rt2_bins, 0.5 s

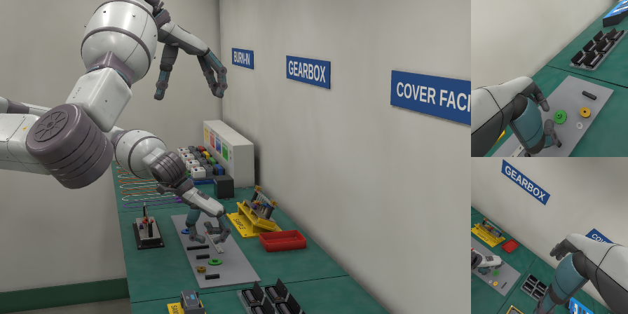R 630 -290 538, 0 0 -100, 100 0 0, 119, tips 21 -14 152, 30 130 154, 6 130 155. L 733 -73 61, 1 -5 -100, -88 47 -3, 10, tips 24 -36 133, 26 -80 136, 9 -54 93. Base. Camera 266 -1655 691, 32 92 -22, 94 -34 -2

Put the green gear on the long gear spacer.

0 128 128 128 128 128 128 0 128 128 128 128 128 128 128 128 128 135 112 127 128 128 129 232 128 128 128 128 128 128 128 128 128 128 128 128
